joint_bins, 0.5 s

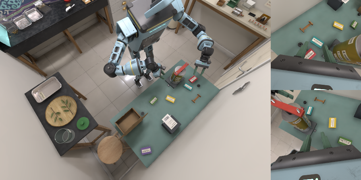R joints 85 58 -65 128 -111 64 24, 468 -162 221, 45 46 -77, 71 -71 -1, 34. L joints 74 37 -52 91 -110 61 -9, 615 141 158, 43 -53 -73, -77 -64 1, 50. Torso joints 471. Base. Camera 760 -631 1168, -32 19 -93, 56 83 -2

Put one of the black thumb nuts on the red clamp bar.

128 128 128 128 128 128 128 78 113 112 124 81 85 94 156 117 128 128 128 128
